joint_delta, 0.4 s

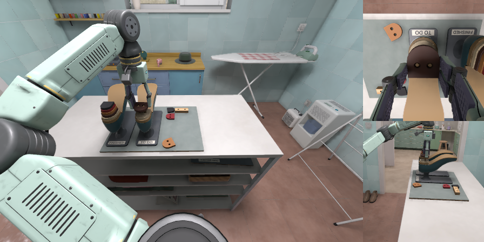R joints -71 110 66 91 68 112 149, 670 173 1060, 0 1 -100, -3 100 1, 53. Torso joints 605. Camera 240 2 1342, 75 2 -66, 2 -100 0

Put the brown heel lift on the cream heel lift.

R492476515529514481492491
